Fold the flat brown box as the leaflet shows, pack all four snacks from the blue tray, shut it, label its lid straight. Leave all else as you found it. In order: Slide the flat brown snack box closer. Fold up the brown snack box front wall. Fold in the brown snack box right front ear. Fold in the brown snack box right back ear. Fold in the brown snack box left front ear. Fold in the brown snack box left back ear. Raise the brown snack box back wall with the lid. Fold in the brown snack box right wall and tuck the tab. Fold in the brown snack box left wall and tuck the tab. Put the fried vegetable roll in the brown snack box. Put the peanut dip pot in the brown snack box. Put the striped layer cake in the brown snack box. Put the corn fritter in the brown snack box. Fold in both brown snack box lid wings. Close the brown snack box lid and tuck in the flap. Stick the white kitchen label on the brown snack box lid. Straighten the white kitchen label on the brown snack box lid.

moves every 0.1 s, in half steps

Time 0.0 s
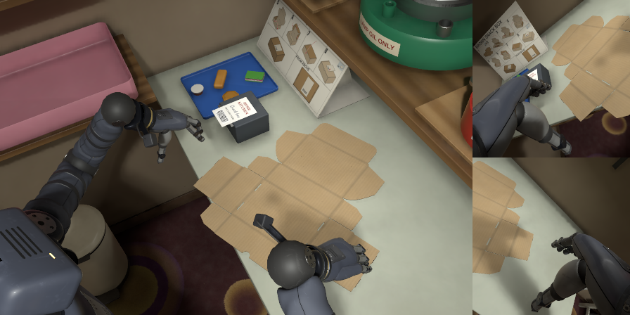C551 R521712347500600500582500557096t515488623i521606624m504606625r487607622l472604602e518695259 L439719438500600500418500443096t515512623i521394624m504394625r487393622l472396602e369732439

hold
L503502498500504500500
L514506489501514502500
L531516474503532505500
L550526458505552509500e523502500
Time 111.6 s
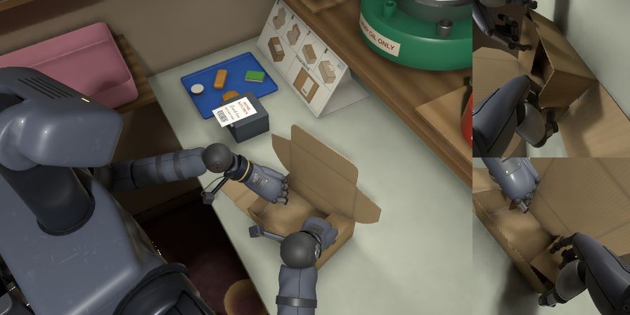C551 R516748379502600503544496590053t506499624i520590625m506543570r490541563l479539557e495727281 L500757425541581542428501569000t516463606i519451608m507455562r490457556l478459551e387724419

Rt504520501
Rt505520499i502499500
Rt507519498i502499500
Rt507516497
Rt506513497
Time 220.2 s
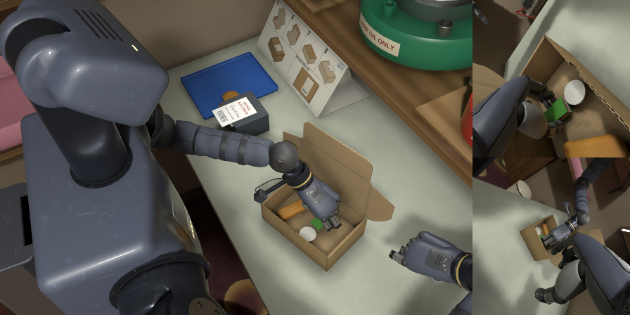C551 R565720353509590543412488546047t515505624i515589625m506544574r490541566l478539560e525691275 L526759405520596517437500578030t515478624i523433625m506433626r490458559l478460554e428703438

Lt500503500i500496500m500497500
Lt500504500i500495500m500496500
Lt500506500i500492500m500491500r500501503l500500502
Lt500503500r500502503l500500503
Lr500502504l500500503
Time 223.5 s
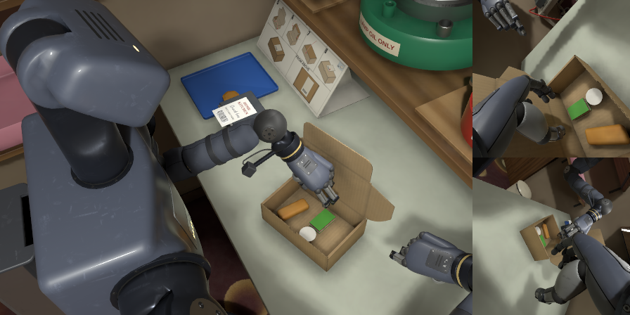C551 R565720353509590543412488546047t515505624i515589625m506544574r490541566l478539560e525691275 L519733409519597517429501570053t515487624i523419625m506419626r490460566l479461559e422713414

L416500546493464500500e405492478
L414500547496464500500e405486471
L417500548496464500500e409480466
L419502547493464500500e416476462
L421502550493464500500e424474460
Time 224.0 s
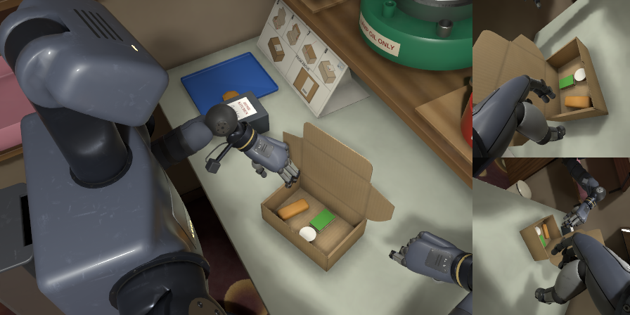C551 R565720353509590543412488546047t515505624i515589625m506544574r490541566l478539560e525691275 L496733422514598516409506542053t515487624i523419625m506419626r490460566l479461559e396709406

L425502555496464500500e437474461
L436502560496464500500
L448504564496466500500e458476497
L462504572494466501500e472482515
L472504580493464500500e493494511
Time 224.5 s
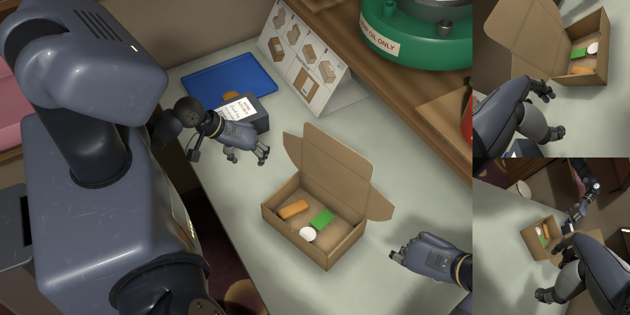C551 R565720353509590543412488546047t515505624i515589625m506544574r490541566l478539560e525691275 L480734436509599514401508513053t515487624i523419625m506419626r490460566l479461559e383703402

L479506585495464499500
L483506588496464500500
L485506587496464500500
L485506587495464499500
L483506588493464500500
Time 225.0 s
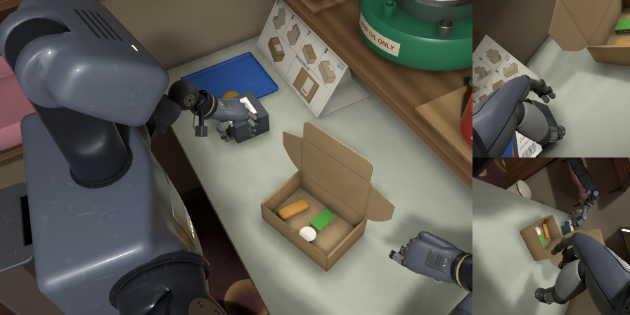C551 R565720353509590543412488546047t515505624i515589625m506544574r490541566l478539560e525691275 L475736463506599510404508475053t515487624i523419625m506419626r490460566l479461559e387705405

L483504588494464501500e537516522
L483504588496464500500e540516523
L485506587496464500500e537512527
L483506588496464500500e539508533
L483506588495464499500
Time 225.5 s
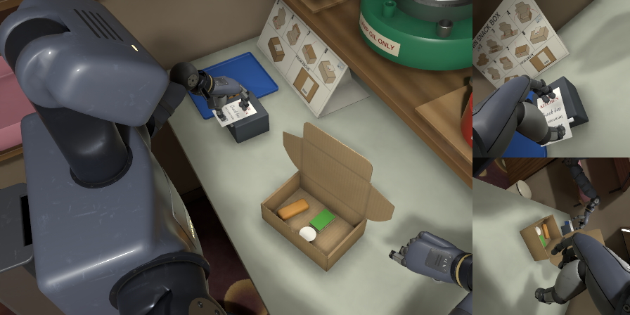C551 R565720353509590543412488546047t515505624i515589625m506544574r490541566l478539560e525691275 L470737484503600506416506446053t515487624i523419625m506419626r490460566l479461559e398708413

L483506588495464499500
L483504588496464500500
L483504588496464500500
L485504587496466500500
L483504588496464500500
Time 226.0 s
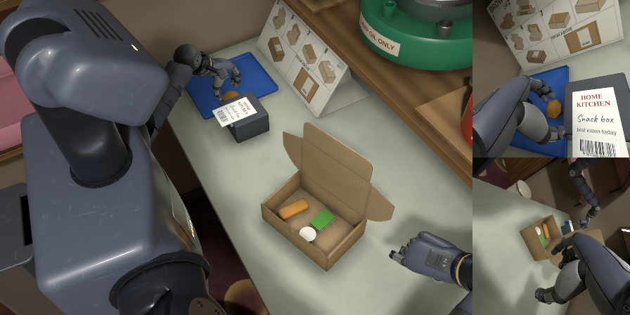C551 R565720353510590543412488546047t515505624i515589625m506544574r490541566l478539560e525691275 L465739511503600500442502419053t515487624i523419625m506419626r490460566l479461559e409708425

L485504575496468500500
L493502542497482499500
L497500511
hold
hold
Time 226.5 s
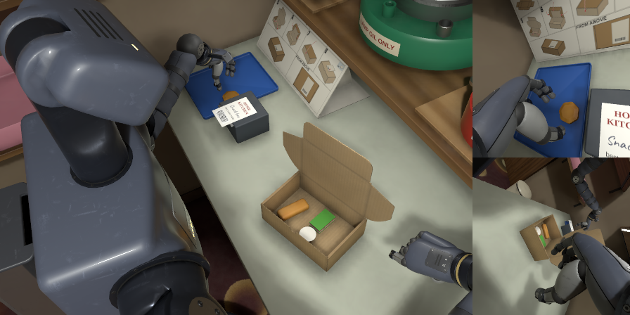C551 R565720353509590543412488546047t515505624i515589625m506544574r490541566l478539560e525691275 L463739521503600498455500411053t515487624i523419625m506419626r490460566l479461559e414706431

hold
hold
L503502501
hold
hold
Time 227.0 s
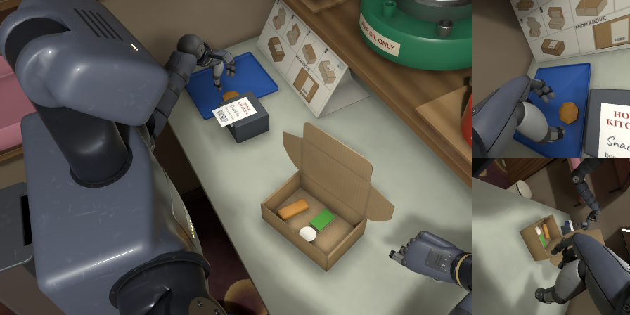C551 R565720353509590543412488546047t515505624i515589625m506544574r490541566l478539560e525691275 L463739521503600498455500411053t515487624i523419625m506419626r490460566l479461559e414706431

L504522507t500501500i500499500m500499500
L508544516t500508500i500492500m500492500
L510552520
L510548517
L506546510
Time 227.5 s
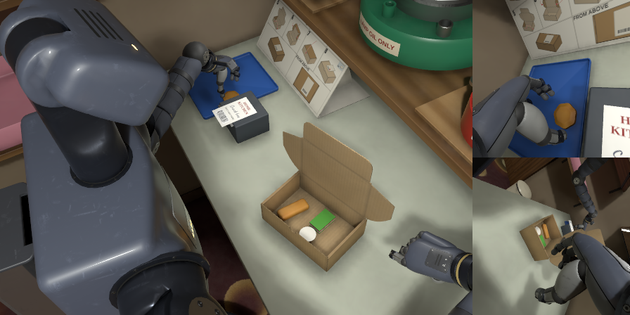C551 R565720353509590543412488546047t515505624i515589625m506544574r490541566l478539560e525691275 L466750525503600498454500411067t515494624i523412625m506412626r490460566l479461559e417706433

L502544503
L501538502
L500530500
L500524500
L500520500
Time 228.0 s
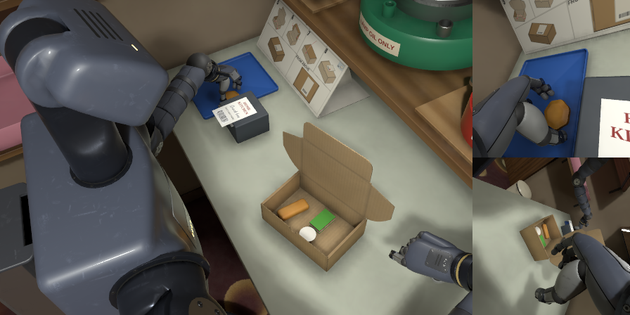C551 R565720353509590543412488546047t515505624i515589625m506544574r490541566l478539560e525691275 L466759525503600498454500411068t515495624i523412625m506411626r490460566l479461559e419706433

hold
L498508497
hold
L499506498
Lt500495500i500504500m500504500
L499504498t500487500i500512500m500512500
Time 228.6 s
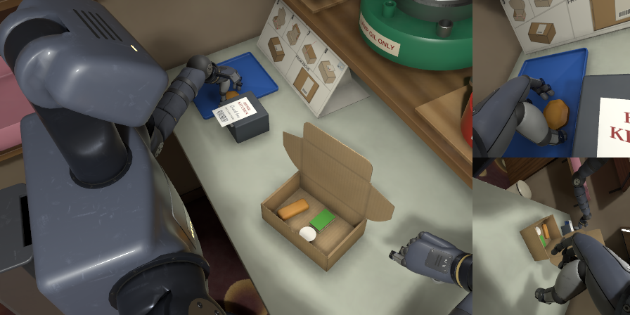C551 R565720353509590543412488546047t515505624i515589625m506544574r490541566l478539560e525691275 L466760526504600499455501411067t515494624i523412625m506412625r490460566l479461559e419706433

L499502498i500512500
Lt500498500i500501500m500501500
Lt500494500i500502500m500501500r500500499l500500499
Lt501490499i500505500m500504500r500500497l500500497
Lt501488498i500507499m500506499
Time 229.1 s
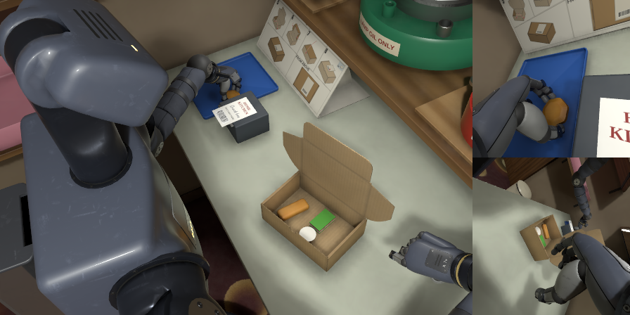C551 R565720353509590543412488546047t515505624i515589625m506544574r490541566l478539560e525691275 L466760525503600499455500411046t515482625i523422625m506421625r490460565l479461558e419706433

Lt501489498i500507499m500506499r500500497l501500497
Lt500496500i500504500m500504500r500500497l501499498
Lt499500500i500502500m500502500l500499498
L499498498t499504501i500500501m500500501r500499498
L499486498t500502500i500501500r499499500l500500501
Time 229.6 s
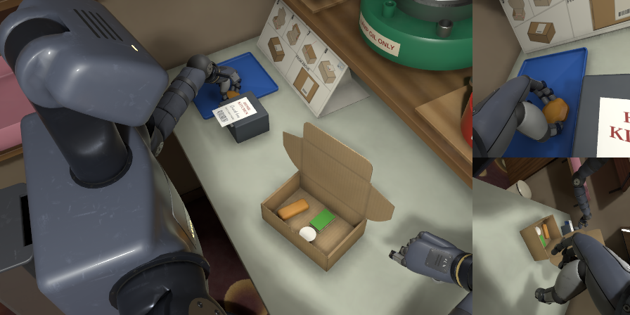C551 R565720353509590543412488546047t515505624i515589625m506544574r490541566l478539560e525691275 L466760525503600498454500411038t515478624i524426625m506425625r490460561l479460555e419706433

L500466500r499500502l500501502
L501440502t500499500m500501500r500500503l500501503
L500420500r500500503
L500414496r500500502l500500502e495496508
L501418490500502500500
